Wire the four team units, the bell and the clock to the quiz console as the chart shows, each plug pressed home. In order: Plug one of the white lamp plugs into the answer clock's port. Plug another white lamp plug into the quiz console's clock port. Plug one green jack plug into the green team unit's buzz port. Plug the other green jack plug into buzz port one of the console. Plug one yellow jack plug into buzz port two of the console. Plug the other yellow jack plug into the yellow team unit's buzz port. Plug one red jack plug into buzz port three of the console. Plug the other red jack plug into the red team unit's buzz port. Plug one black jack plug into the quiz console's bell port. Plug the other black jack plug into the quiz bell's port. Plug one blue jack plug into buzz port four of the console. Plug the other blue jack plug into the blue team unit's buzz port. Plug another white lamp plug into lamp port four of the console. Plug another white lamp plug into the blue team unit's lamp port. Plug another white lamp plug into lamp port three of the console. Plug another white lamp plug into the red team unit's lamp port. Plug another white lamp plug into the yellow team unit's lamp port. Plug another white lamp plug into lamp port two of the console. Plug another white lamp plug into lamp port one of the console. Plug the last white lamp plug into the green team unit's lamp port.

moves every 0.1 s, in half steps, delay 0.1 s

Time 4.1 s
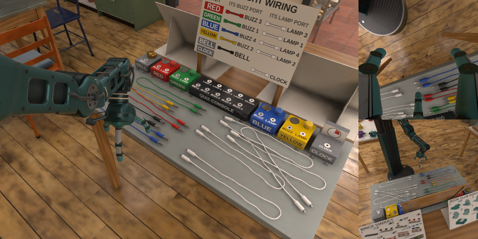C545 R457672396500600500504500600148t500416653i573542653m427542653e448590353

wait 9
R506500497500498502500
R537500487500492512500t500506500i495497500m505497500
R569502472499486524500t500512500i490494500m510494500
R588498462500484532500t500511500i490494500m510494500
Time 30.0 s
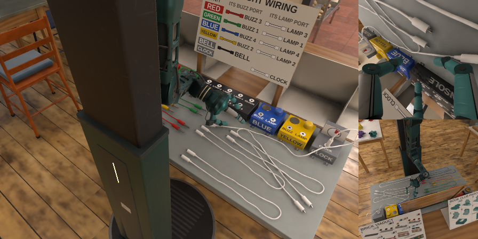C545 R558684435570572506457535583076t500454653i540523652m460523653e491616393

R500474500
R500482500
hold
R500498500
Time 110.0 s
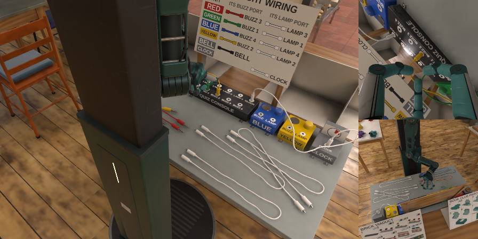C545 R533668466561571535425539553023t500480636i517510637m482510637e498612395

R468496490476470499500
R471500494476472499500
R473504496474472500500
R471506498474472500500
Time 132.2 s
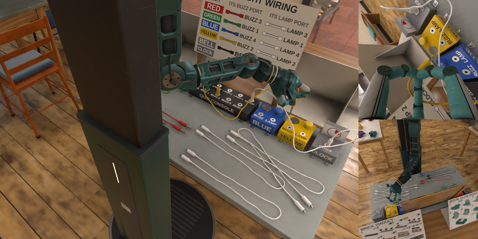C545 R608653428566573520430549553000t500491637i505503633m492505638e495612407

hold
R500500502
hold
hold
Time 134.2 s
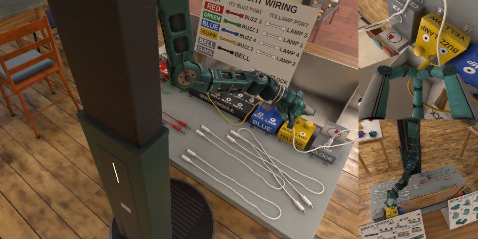C545 R616669424568569524440533573000t500491637i505503633m492505638e506612409

R481500493
R487500496
hold
R500500498
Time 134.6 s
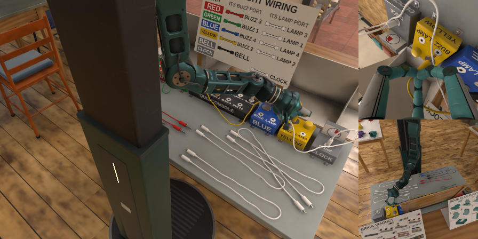C545 R613669423568569524440533573000t500491637i505503633m492505638e503612409

hold
hold
hold
R498500500500498500500
R498502498498498500500
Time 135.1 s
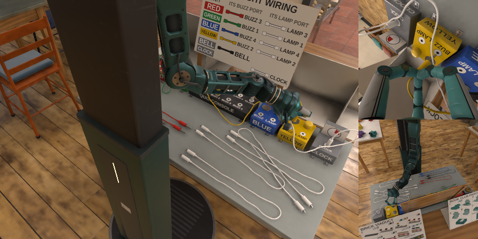C545 R613669423568569524440533573000t500491637i505503633m492505638e502612408

R497506496498498500500
R500510498
R498510498
R494508499
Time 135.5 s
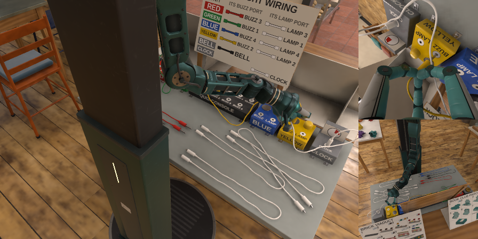C545 R613670423568569525439534572000t500491637i505503633m492505638e502612408

R492508497
R490508497
R489508495
R489508495t500517486i486492486m522487479
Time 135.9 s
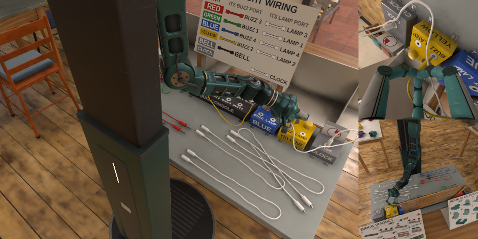C545 R611672422568569525439534572000t500491637i505503634m492505638e502612408

R492508497t500515488i489493489m520489482
R496512499
R498514500t500517487i487492487m522488480
R498516500t500519485i485491485m523486477
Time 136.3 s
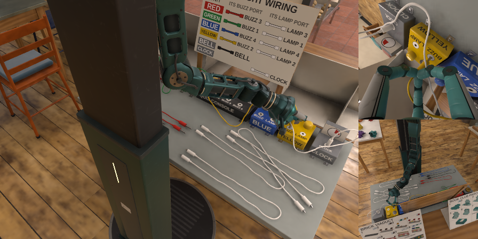C545 R610673422568569525439534572000t500491637i505503634m492505638e501612408

R500516500t500520483i483490482m525485474
R500516500
R498518498
R496522499
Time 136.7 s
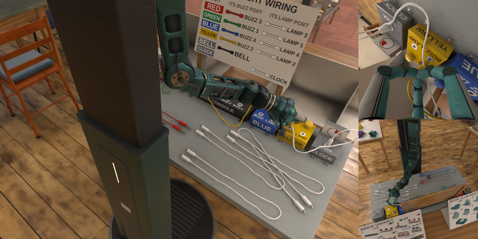C545 R610675422569568525440534572000t500491637i505503634m492505638e502612408

R496526499
R496528499
R498524500498500502500
hold
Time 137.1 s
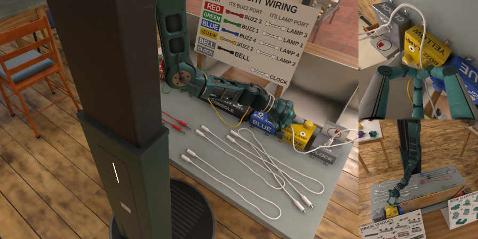C545 R610677422568569525440534572000t500491637i505503634m492505638e503612408

R496514499
hold
hold
R498504500500500502500t500519484i484491483m524486475
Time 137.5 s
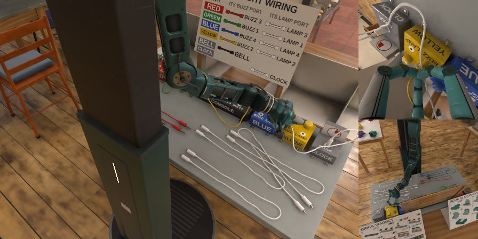C545 R610678422569568525440535572000t500491637i505503634m492505638e504612409

R500496502500498500500t500510490i492496491m514492485
R500494502t500496497i505503500m499500495
R498490500t500490499i512507502m492505498
R487480496t500489500i511507503m490506499
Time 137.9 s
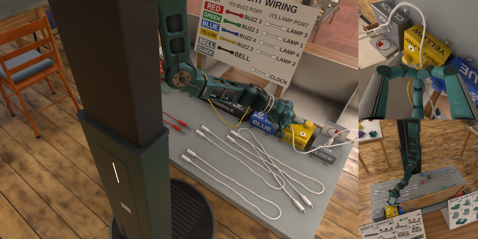C545 R610677422568568525439535571002t500489635i507504633m491505636e503612408

R470474490t500491501
R458464486t500497500m496502501
R452458488498500500500
R452472507486494504500
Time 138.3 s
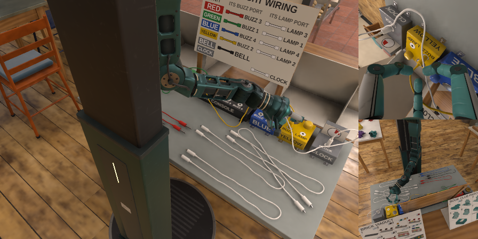C545 R603671420569568525439535571023t500479636i517510636m482510636e495612407

R453494529475488510500
R451506539469484512500
R449508539467482513500
R449506537468482515500
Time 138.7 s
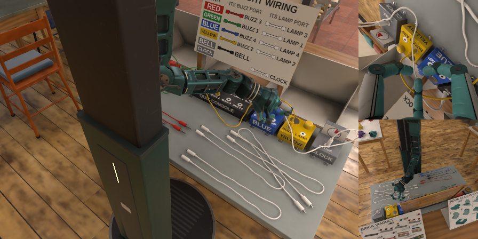C545 R593670425562576518431542559023t500480636i517510636m483510636e487612404

R446506534470482514500
R446506532470482514500
R444508532470480514500
R444506532470480514500
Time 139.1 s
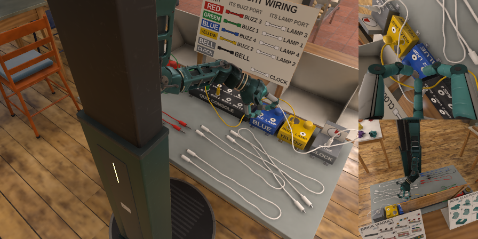C545 R581671432553585506421546539023t500480636i517510636m483510636e484611400

R444506530470480516500
R442506530472480516500
R441506528472478514500
R439506527472478514500
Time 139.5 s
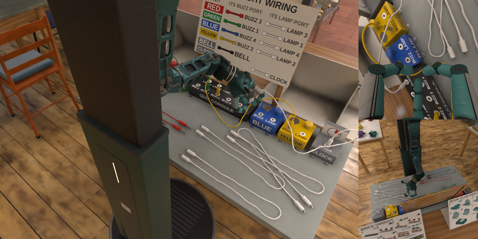C545 R567672438543590493411544514023t500480636i517510636m483510636e486611395

R439506527472478514500
R439508525474476514500
R439510523474474514500
R438510519474474514500
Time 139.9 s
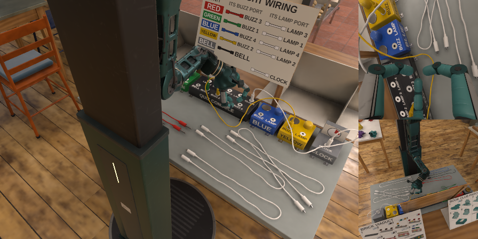C545 R556674442538591482407537493023t500480636i517510636m483510636e489611394

R438510519476474513500
R437510515478472513500
R435512513478470513500
R437512509480470513500
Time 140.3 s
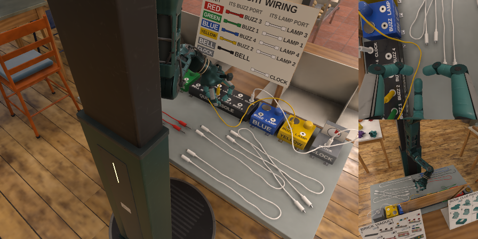C545 R543676445535590473409526469023t500480636i517510636m483510636e493611393

R436514505480470513500
R436514501482468513500
R437514499481468511500
R439514494483468510500
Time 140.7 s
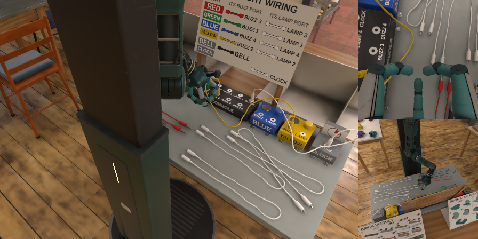C545 R529678446535588468417513446023t500480636i517510636m483510636e496611392

R438514492484468512500
R440514490484468512500
R440512490486468512500
R440512490486466512500
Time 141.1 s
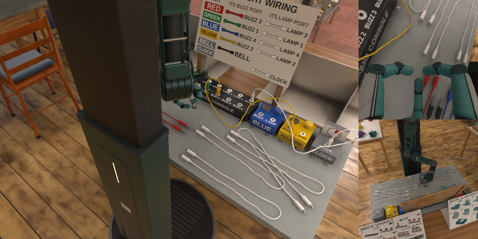C545 R515681444537586466434498425023t500480636i517510636m483510636e501611391

R440510488486466512500
R442510486486468514500
R442508486486468514500
R442508486486466514500
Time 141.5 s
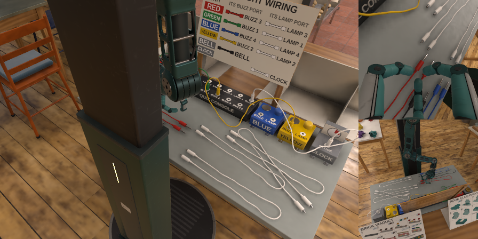C545 R504683441538586466452487413023t500480636i517510636m483510636e505610391

R443506484488468512500
R451506485489472510500
R464504487491480509500
R481502493495490507500
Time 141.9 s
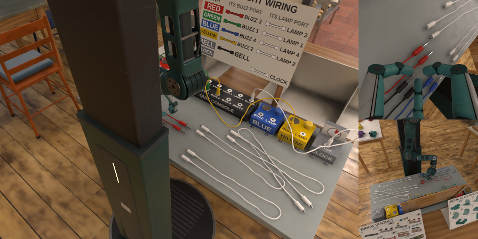C545 R493684438540585467474476406023t500480636i517510636m483510636e508610394

R494502497
hold
hold
R500500502500500500500
hold
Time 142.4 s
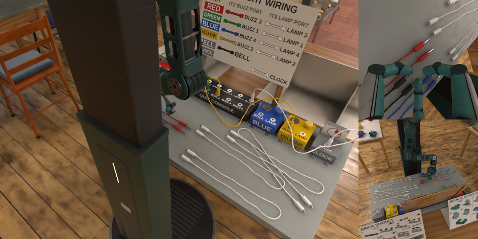C545 R492685437539586467477474406023t500480636i517510636m483510636e508610394

hold
hold
R518522485
R535544473
R536548471
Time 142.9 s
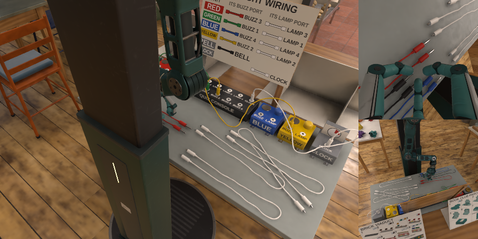C545 R494688436540586467477474406023t500480636i517510636m483510636e509610394

R524536481
R512526488
R505518495
R502510500
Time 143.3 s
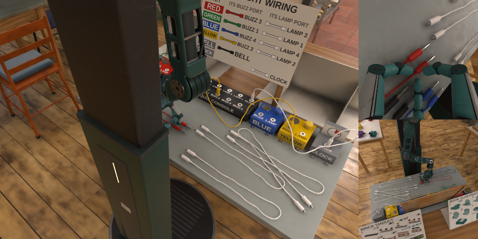C545 R499695432540586467477474406023t500480636i517510636m483510636e510610391

R500506500
Rt500500501
hold
hold
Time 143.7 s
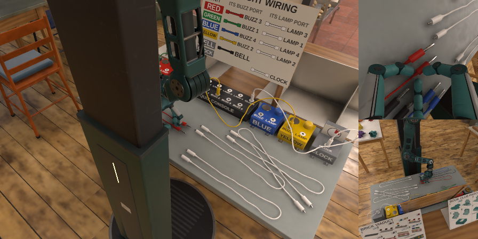C545 R499696432539586467477475406023t500481636i517510636m483510636e510610391

hold
Rt500505501i496498501m504498501
R502504498m504498500
Ri496498500m504498500
Rt500504500m505497500
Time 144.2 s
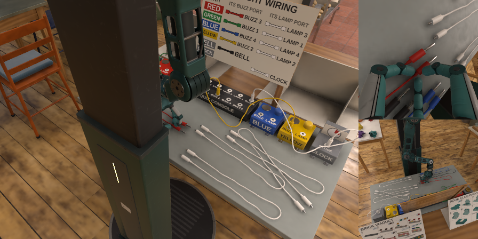C545 R499696432539586468477475406017t500484637i515508637m485509637e510610391

Rt500504500i499500500
Rt500504500m504497500
R500502498t500504500m505497500
Rt500503497i495497497m505497496
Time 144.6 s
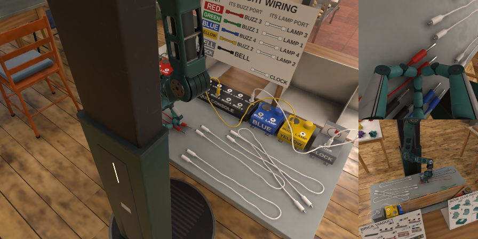C545 R499696432540586467477475406011t500488637i514508636m489506637e510610391

Rt500503497i494497497m506497496
Rt500504497
hold
hold
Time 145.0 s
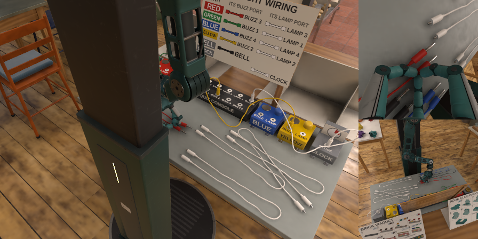C545 R499696432539586467477475406007t500489636i511506634m490506637e510610391

hold
Rt500504497i496498499m506496495
hold
Rt500505496i496497498m508496494
hold
Rt500507496i495497498m509495493
R500498498
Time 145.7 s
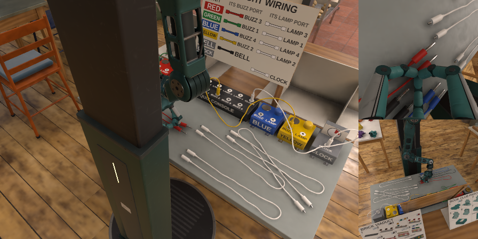C545 R499696432539586467477475406003t500490636i507504632m491505636e510610391

R500492498t500507495i496498498m510494492
R500482500t500508495i495497498m511494492
R500470500t500508494i495497497m512493491
R500470500t500509494i494497496
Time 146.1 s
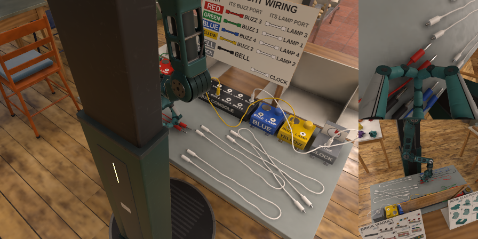C545 R499693432539586467477475406001t500490636i506503632m491505637e511609390

Rt500510493i493496495m513492489
R500496500
Rt500511492i492496494m515492488
hold
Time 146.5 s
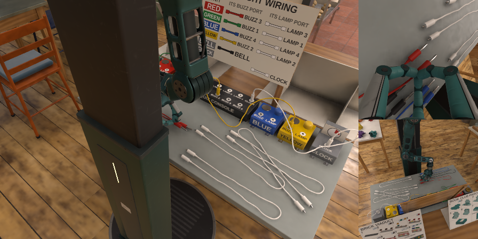C545 R499690432539586467477474406001t500490636i506503633m491505637e512609389

Rt500512492i491495493m516491487
Rt500513491i490494492m517490486
R505494507504508497500
R513484518511520494500t500514489i489494490m518490483
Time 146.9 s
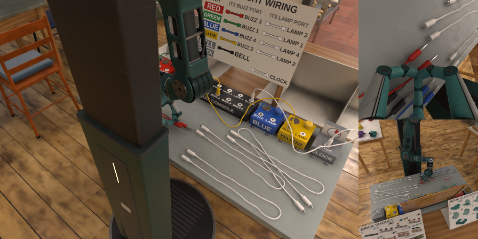C545 R499690432539586467476475406000t500491637i505503633m492505637e512609389

R520476528517528492500
R524474529519530491500
R526476529519530491500
R528480528519532491500
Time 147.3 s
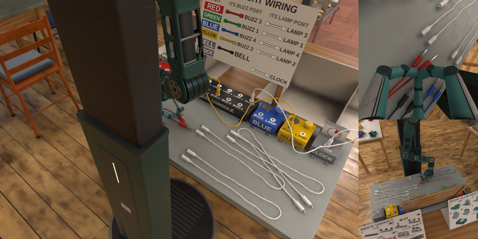C545 R503686437537588469457487411000t500491637i505503633m492505637e509609388

R530482526519532493500t500515488i487493489m520489482
R530484526521530493500
R532486526523528493500t500515489i488493490m519489483
R532488526523528495500
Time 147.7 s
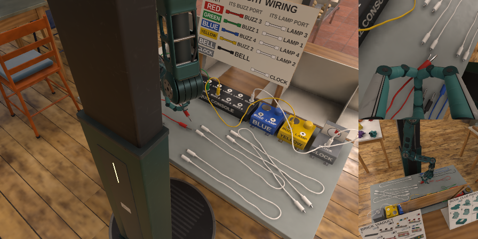C545 R509682443535590474438502422000t500491637i505503633m492505638e506610388

R532490524522530495500
R532490524522530495500
R530490524523528495500
R530488524523528493500
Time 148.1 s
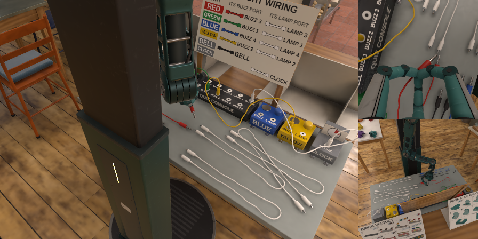C545 R516680448533593482423515438000t500491637i505503634m492505638e502610388

R528486526523528493500
R528486526523528493500
R530484524523528493500
R531480522523530493500
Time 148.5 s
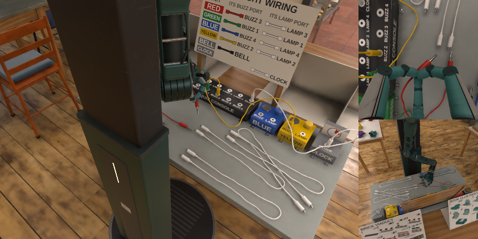C545 R522677454534594491413528459000t500491637i505503634m492505638e500610389

R533476522523530493500
R535474519523528493500
R538472515523528493500
R542472510525528492500
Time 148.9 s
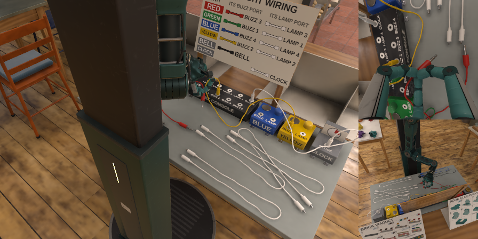C545 R529672458537593499408536483000t500491637i505503634m492505638e498611392

R546470508525526490500
R547470506525526490500
R547470506525526490500
R547472506525526492500
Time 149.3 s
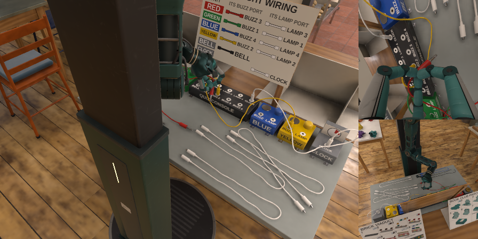C545 R538666460543590508410542509000t500491637i505503634m492505638e496611392

R547472506525526492500
R545474506527526492500
R544476508527524492500
R542478510527524492500
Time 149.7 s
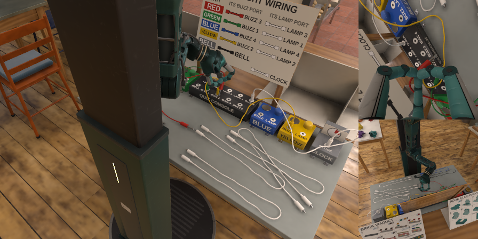C545 R548660462549585516416542533000t500491637i505503634m492505638e494611393

R542478510529524492500
R542478510529524492500
R533494507525522490500
R519520503521520489500
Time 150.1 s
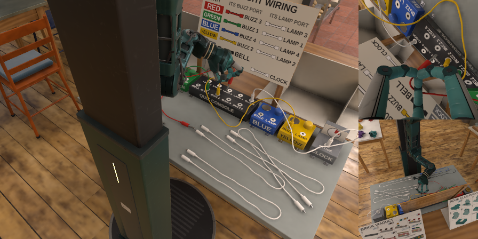C545 R557656464557578524425537555000t500491637i505503634m492505638e493612396

R508542497516520488500
R503548495514520488500
R501542496511514490500
R502530498
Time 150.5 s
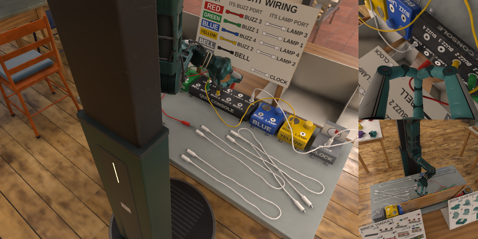C545 R559663464567570524437536569000t500491637i505503634m492505638e494612400

R500518500502502500500
hold
R500502500
R500502500
